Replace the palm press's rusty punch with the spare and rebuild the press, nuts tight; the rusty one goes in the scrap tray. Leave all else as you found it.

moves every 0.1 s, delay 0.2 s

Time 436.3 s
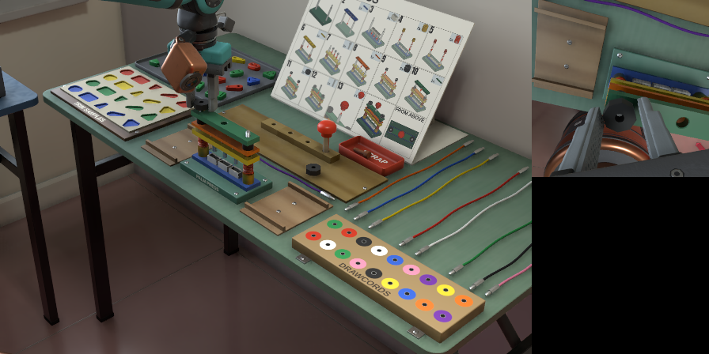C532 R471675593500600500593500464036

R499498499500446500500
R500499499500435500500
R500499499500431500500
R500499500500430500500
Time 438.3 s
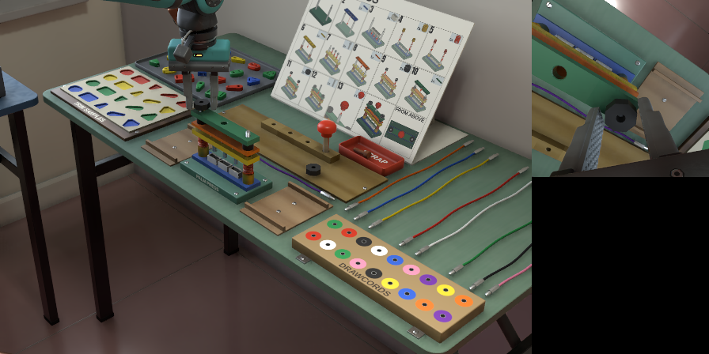C532 R471675593500600500401500484036

R499499500500430500500
R500499500500430500500
R500499499500430500500
R500499499499431501500
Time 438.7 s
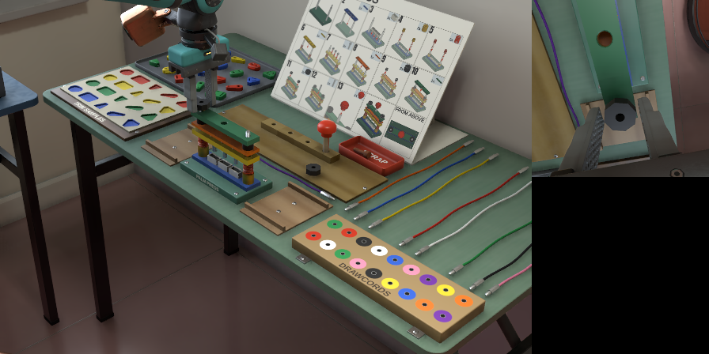C532 R471675593500600500442500419036

R500499499499431500500
R500499499499431500500
R499499499500442500500
R499499499500463500500
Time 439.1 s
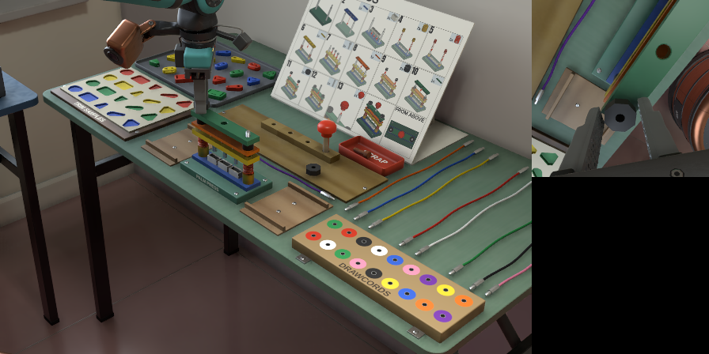C532 R471675593500600500517500402036

hold
hold
hold
hold
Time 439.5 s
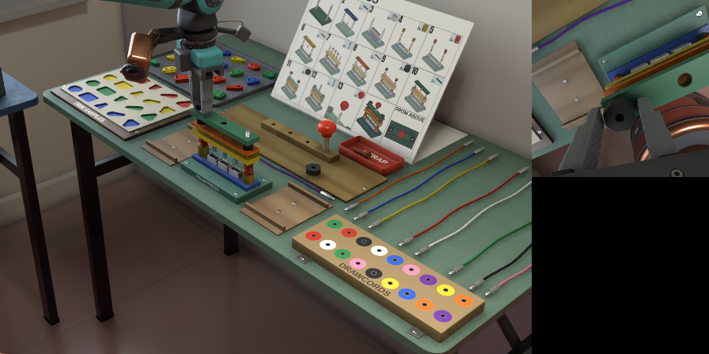C532 R471675593500600500548500412036

R500498499499500500479
hold
hold
hold
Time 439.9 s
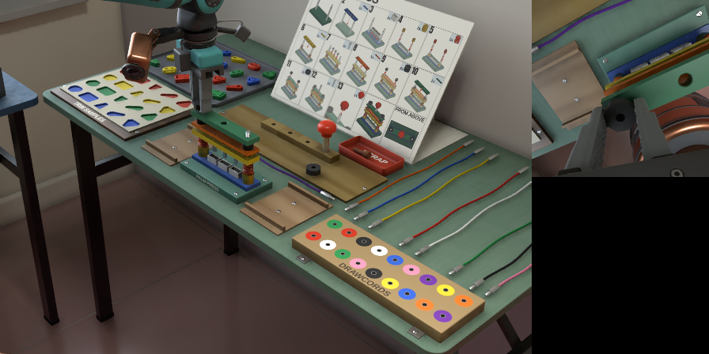C532 R471675593500600500548500412028

R500498499500504500500
R500498499500522500500
R500498499500544500500
R500498499500561500500
R500499499500568500500
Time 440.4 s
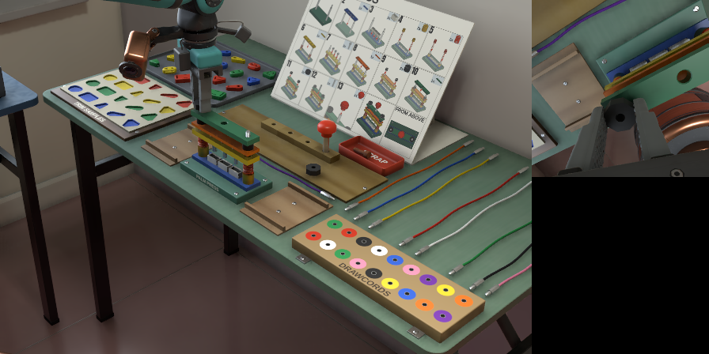C532 R471675593500600500530500405028

R500498499500569500500
R500498499500570499500
R500498499500569499500
R500498499500570499500
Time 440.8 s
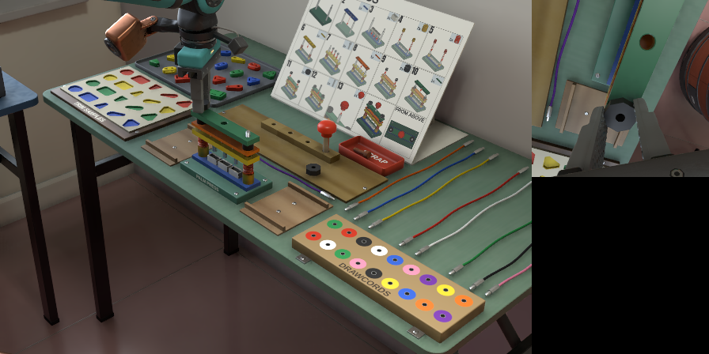C532 R471675593500600500455499411028

R500498499500569499500
R500498499500569499500
R500498499500569499500
R500499499500569499500
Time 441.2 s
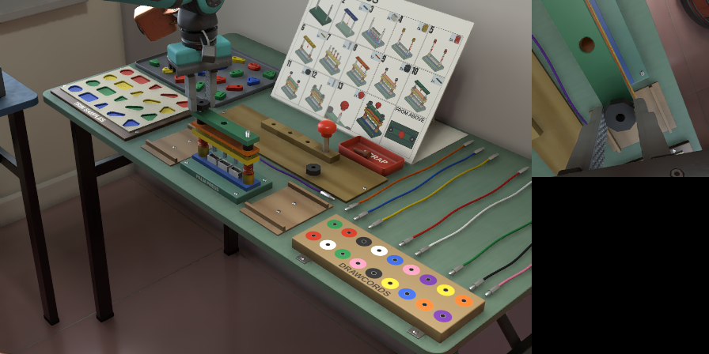C532 R471675593500600500405500470028

R500499499500569499500
R500499499500569499500
R500498499500569499500
R500498499500570499500
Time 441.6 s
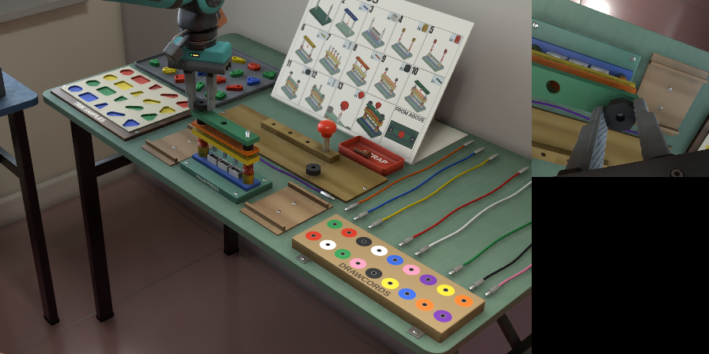C532 R471675593500600500411500546028

R500498499500570499500
R500498499500570499500
R500498499500569499500
R500498499500569499500
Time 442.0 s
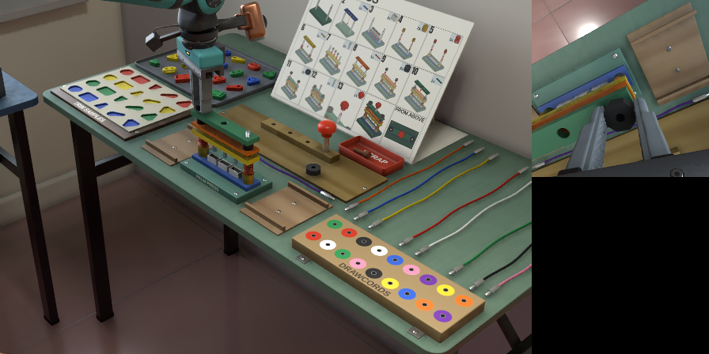C532 R471675593500600500471500596028

R500498499500569499500
R500499499500569499500
R500498499500569500500
R500498499499569500500
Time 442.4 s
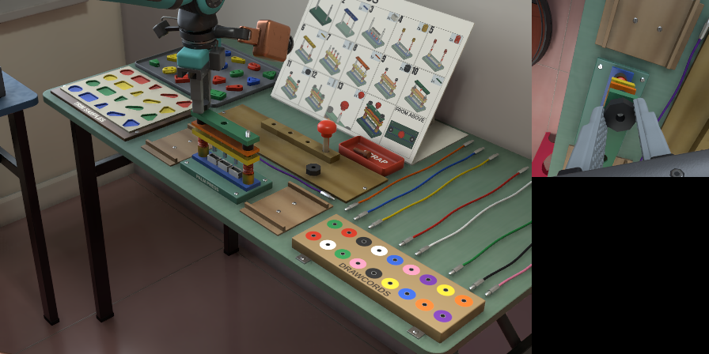C532 R471675593500600500548500588028

R500498499499569500500
R500498499499569500500
R500498499500569500500
R500498499500566500500
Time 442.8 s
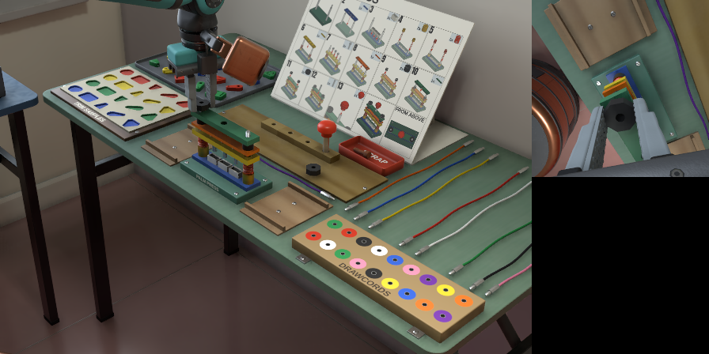C532 R471675593500600500596500528028

R500498499500549500500
R500498499500529500510
R500498499500512500508
hold
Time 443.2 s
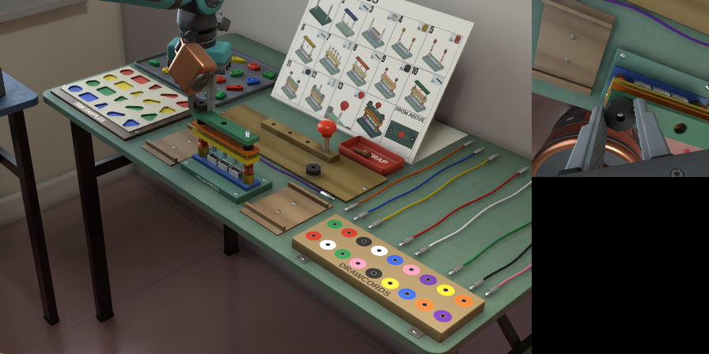C532 R471675593500600500595500467034

hold
R499499499500496500500
R499499499500478500500
R499499499500457500500
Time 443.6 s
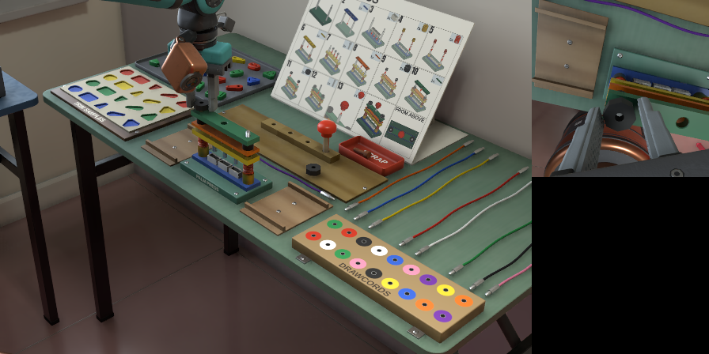C532 R471675593500600500594500465036

R500499499500440500500
R500499499500434500500
R500499499500432500500
R499499499500432500500
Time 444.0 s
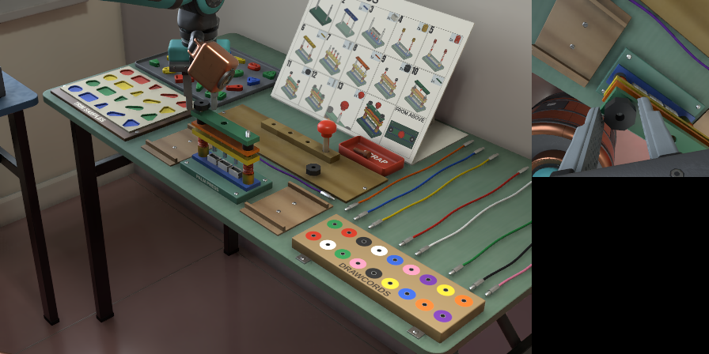C532 R471675593500600500598500520036

R499499500500432500500
R499499500500432500500
R500499500500432499500
R500499499500431500500
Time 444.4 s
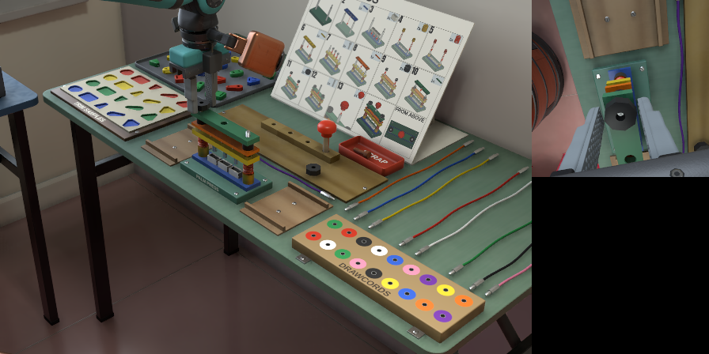C532 R471675593499600499556501583036

R500498499501431500500
R499498499501432500500
R499499499501432500500
R499499499500432500500
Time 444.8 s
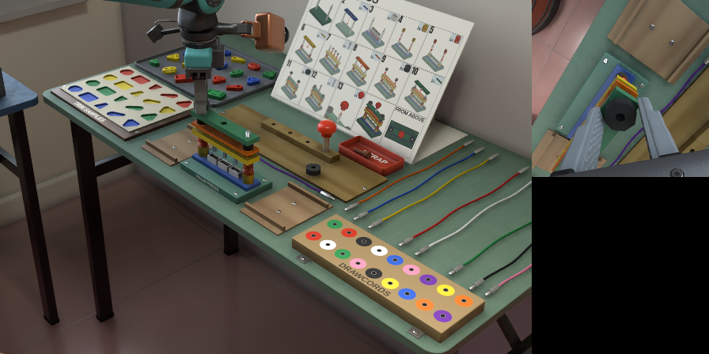C532 R471675593500600499481501598036

R500499499500432500500
R500499499500432501500
R500499499500432501500
R500499499500432501500
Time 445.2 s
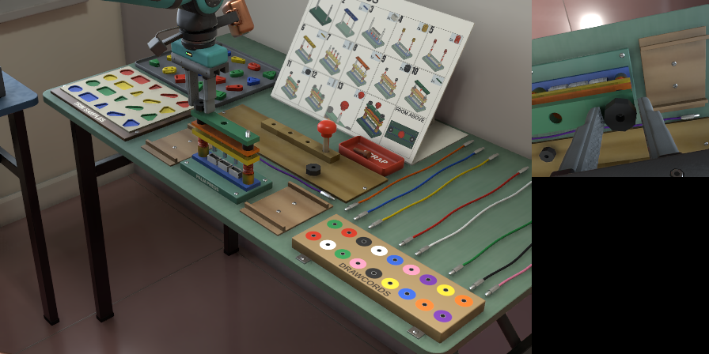C532 R471675593500600499418501557036

R500499499500432501500
R499498499500432501500
R499498499500432501500
R499498499500432500500
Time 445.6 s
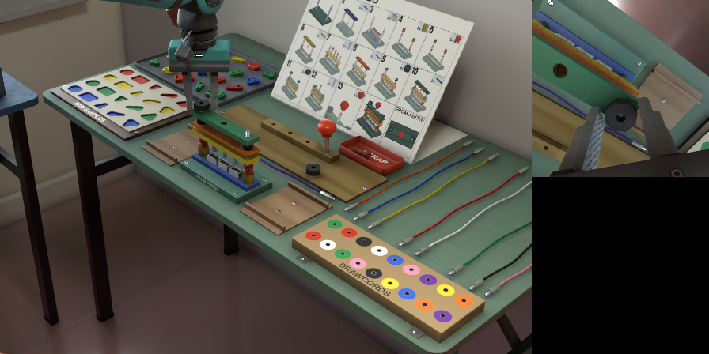C532 R471675593500600499402500482036

R500499499500432500500
R500499499500432500500
R500499499500432501500
R500499499499432501500
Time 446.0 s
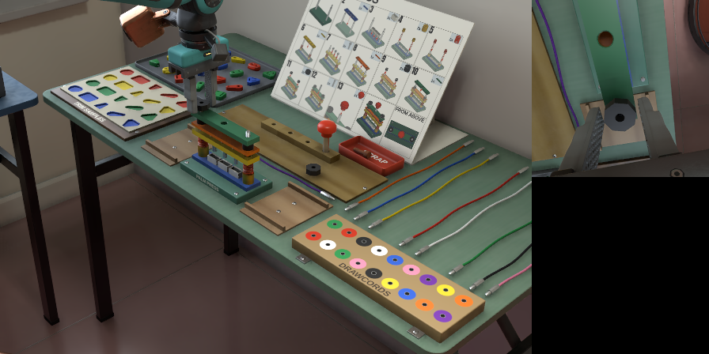C532 R471675593501600500442500418036

R499499499499431501500
R499499500499435500500
R499499500500453500500
hold
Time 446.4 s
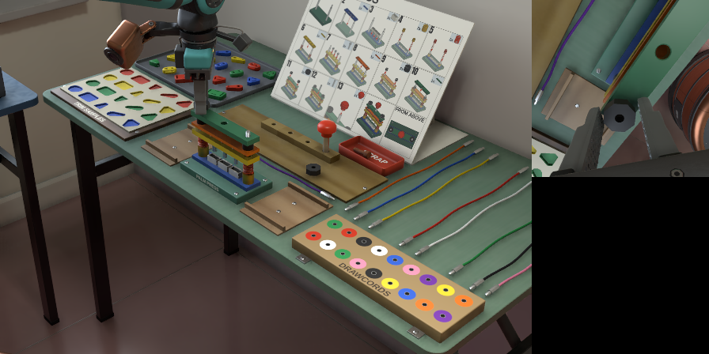C532 R471675593500600500517500401036

hold
hold
hold
R500499499500500500479
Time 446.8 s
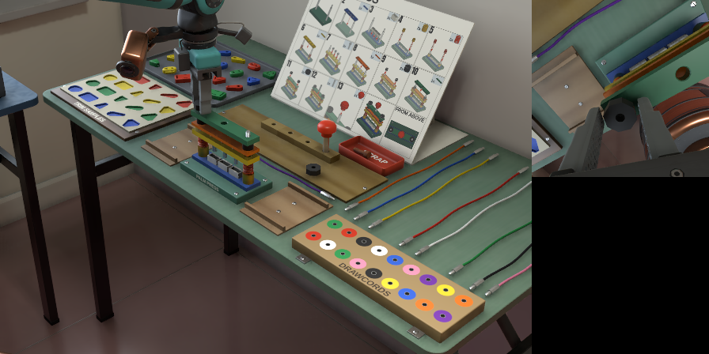C532 R471675593500600500538500407036

hold
hold
hold
R500498499500504500500
R500499499500523500500
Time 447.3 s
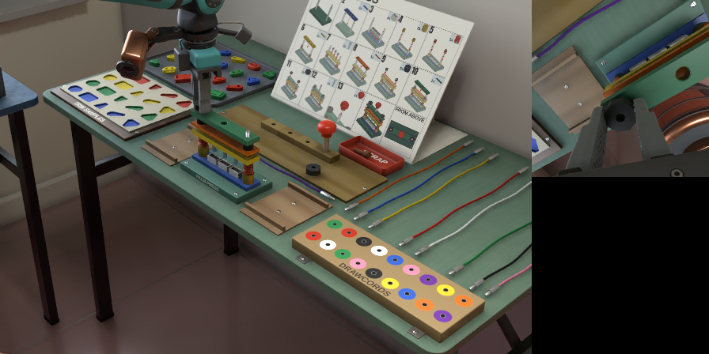C532 R471675593500600500538500407028

R500499499500546500500
R500499499500564500500
R500499499500571500500
R500499499500572500500
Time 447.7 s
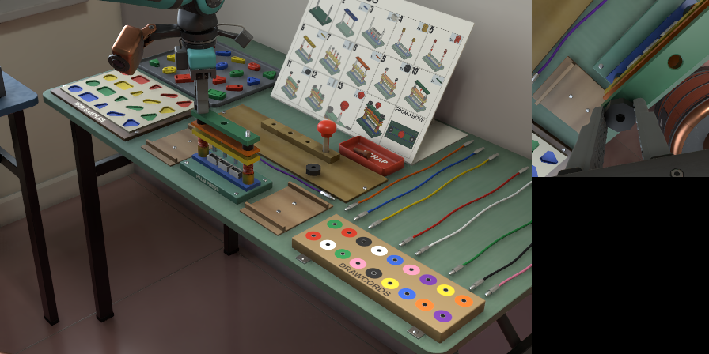C532 R471675593500600500499500400028

R500499499500573500500
R500499499500573500500
R500499499500573499500
R500499499500573499500
